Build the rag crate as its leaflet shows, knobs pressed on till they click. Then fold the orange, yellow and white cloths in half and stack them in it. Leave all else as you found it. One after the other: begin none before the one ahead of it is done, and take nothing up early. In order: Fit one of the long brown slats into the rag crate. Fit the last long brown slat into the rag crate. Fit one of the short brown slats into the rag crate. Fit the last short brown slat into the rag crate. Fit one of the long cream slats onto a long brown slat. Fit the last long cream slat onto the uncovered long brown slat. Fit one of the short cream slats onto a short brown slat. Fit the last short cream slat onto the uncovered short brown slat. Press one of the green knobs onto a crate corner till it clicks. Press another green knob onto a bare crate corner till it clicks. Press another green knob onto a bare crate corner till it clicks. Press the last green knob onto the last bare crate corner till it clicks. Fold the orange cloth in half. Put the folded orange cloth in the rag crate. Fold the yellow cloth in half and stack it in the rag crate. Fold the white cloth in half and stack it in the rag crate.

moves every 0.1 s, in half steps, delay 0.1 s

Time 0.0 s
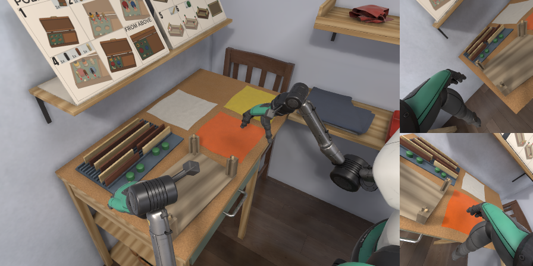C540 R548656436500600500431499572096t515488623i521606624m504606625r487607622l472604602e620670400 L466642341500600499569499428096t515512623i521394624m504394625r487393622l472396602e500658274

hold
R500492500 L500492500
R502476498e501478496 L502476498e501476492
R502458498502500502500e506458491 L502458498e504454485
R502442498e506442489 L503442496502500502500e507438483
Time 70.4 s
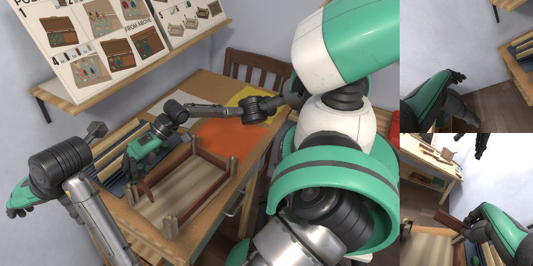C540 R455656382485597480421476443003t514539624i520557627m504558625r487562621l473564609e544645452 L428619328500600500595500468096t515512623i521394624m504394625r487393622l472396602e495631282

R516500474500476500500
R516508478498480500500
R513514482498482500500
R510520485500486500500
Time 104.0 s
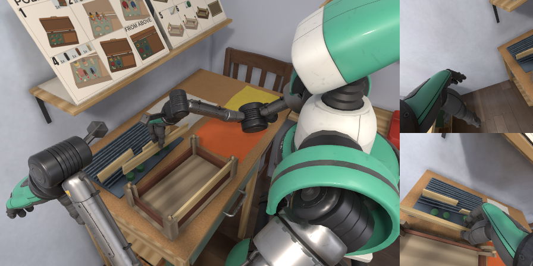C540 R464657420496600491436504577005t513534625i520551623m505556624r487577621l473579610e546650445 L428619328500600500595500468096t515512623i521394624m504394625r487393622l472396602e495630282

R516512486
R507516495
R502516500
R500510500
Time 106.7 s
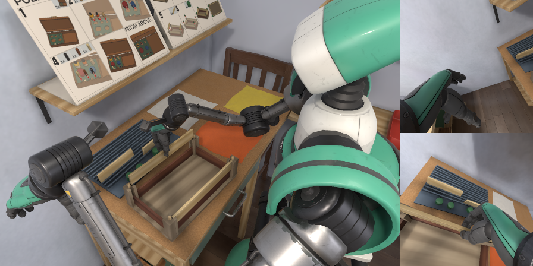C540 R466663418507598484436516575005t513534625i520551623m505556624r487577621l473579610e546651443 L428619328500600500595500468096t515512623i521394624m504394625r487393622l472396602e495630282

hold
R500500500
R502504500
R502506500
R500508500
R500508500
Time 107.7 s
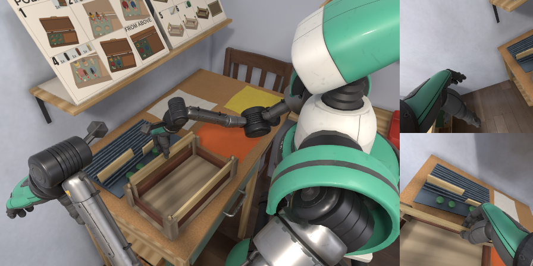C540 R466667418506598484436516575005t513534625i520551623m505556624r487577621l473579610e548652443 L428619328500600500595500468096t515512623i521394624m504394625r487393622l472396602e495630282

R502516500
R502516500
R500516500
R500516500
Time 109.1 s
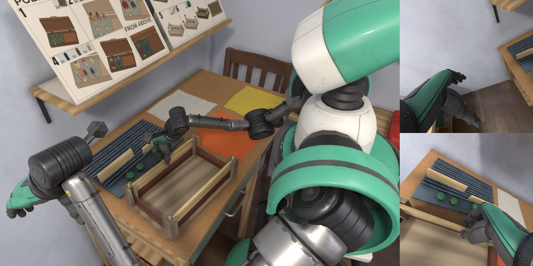C540 R467674418507599484436516575005t513534625i520551623m505556624r487577621l473579610e551654443 L428619328500600500595500468096t515512623i521394624m504394625r487393622l472396602e495630282

Rt500499500i500501500m500501500r500501500l500501500
Rt500499499i499501499m500502499r500502500l500502500
Rt501498500i500502500m500503500r500503500l500503500
Rt501497500i500503500m500504500r500504500l500504500
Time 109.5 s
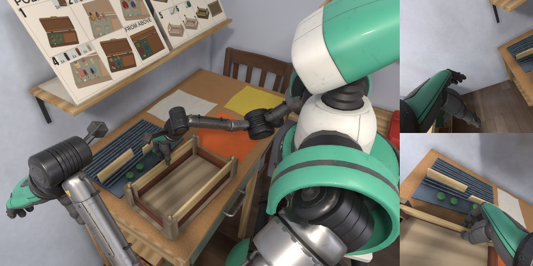C540 R467674418507599484436516575008t512532625i519553623m505557624r487578621l473580610e551654443 L428619328500600500595500468096t515512623i521394624m504394625r487393622l472396602e495630282

Rt501493499i500510501m500508500r500508500l500506500
Rt501495499i501510501m500507500r500505500l500504500
Rt501498499i501509502m500505501r500502500l500503500
Rt501500500r500497500l500499500
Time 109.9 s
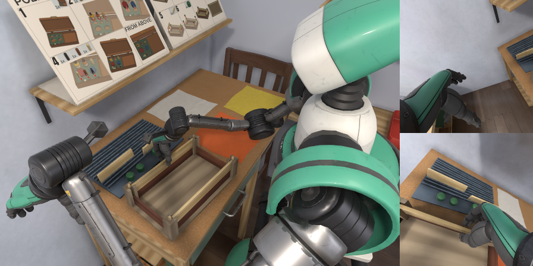C540 R467674418506599484436516575023t514526625i520562624m504565624r487585621l472586610e551654443 L428619328500600500595500468096t515512623i521394624m504394625r487393622l472396602e495630282

Rt501501500r500496500l500498500
Ri500501500r500495500
Rr500496500l500498500
Rr500496500l500498500
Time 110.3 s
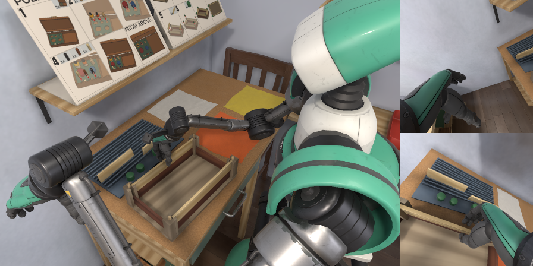C540 R467674418506599484436516575024t514527624i521565625m504566625r487580621l472584610e551654443 L428619328500600500595500468096t515512623i521394624m504394625r487393622l472396602e495630282

Rr500496500l500497500
Rr500495500l500496500
Rr500495500l500495500
Rr500495500l500495500
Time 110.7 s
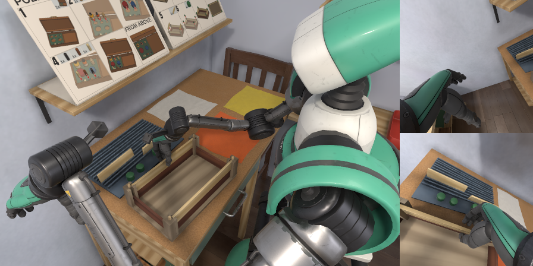C540 R467674418506599484436516575024t515527625i521566625m504566625r487575621l472580610e551654443 L428619328500600500595500468096t515512623i521394624m504394625r487393622l472396602e495630282

Rr500496500l500494500
R500496500r500496500l500494500
R500490500r500496500l500494499
R500480500r500496500l500495499
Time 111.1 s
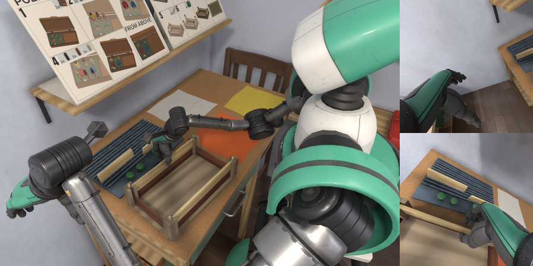C540 R466674418506599484436516575024t515527625i521566625m504566625r487570621l472572610e551654443 L428619328500600500595500468096t515512623i521394624m504394625r487393622l472396602e495631282

R500472500
R500466502l500499500e487488508
R500462502
R496466512504496503500
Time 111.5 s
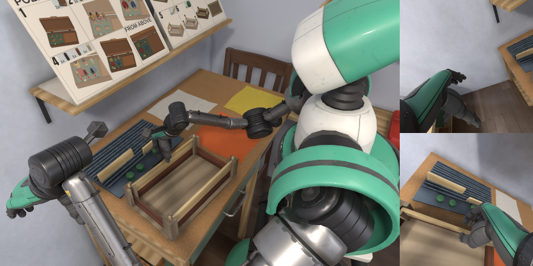C540 R466668418506599484436516575024t515527624i521566625m504566625r487567621l472569609e548652444 L428619328500600500595500468096t515512623i521394624m504394625r487393622l472396602e495630282

R490476525507492505500
R489486529509492508500
hold
R499498504
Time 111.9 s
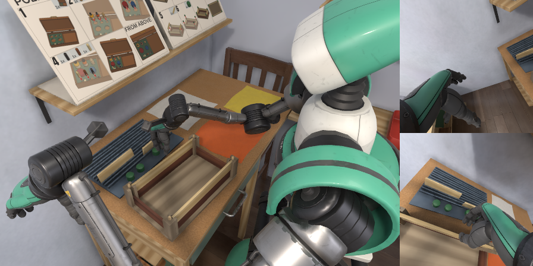C540 R465663423503599489432510573024t515527624i521566625m504566625r487566621l472569609e548650447 L428619328500600500595500468096t515512623i521394624m504394625r487393622l472396602e495631282

hold
hold
R490500525507492505500t500501500r500496500l500496500
R480500549517486511500t501509498i500496499m500498499
R476502563520482513500t500503500i500498500m500498500r500498500l500499500
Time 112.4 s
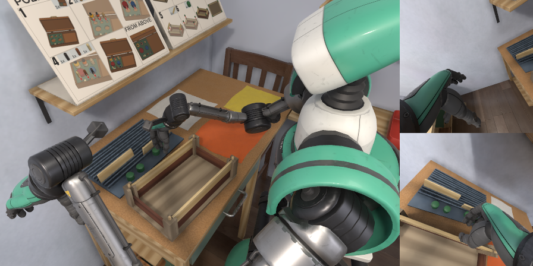C540 R463664426501600492430506571023t515528624i521566625m504566625r487565621l472567609e549649450 L428619328500600500595500468096t515512623i521394624m504394625r487393622l472396602e495630282

R478504563518482513500t501506499i500497500m500498500r500499500l500499500
R480510564516484513500t501514495i500492498m500496499
R482516564512488512500t500501500i500499500m499500500
R483524566509490509500t501507498i500496499m500497499
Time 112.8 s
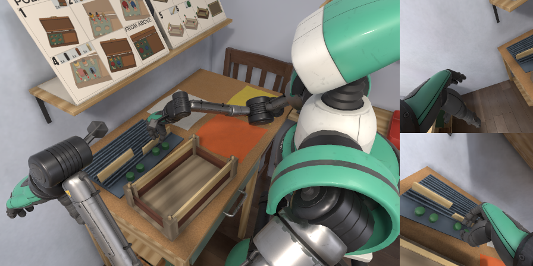C540 R458665439493600505422492562006t516540622i521559624m504563625r487563621l472565609e555648458 L428619328500600500595500468096t515512623i521394624m504394625r487393622l472396602e495631282

R485530568507490507500t499491503i500503501m500500501
R485534567505492507500
R488534561505492509500
R490536549503494507500e525494520
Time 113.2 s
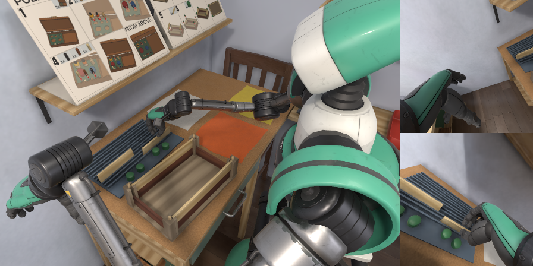C540 R455671453488599509419485556014t515533624i521561625m504562625r487563621l472565609e561647463 L428619328500600500595500468096t515512623i521394624m504394625r487393622l472396602e495631282

R494538536501496504500
R495536519502498502500
R498538510
R500534502
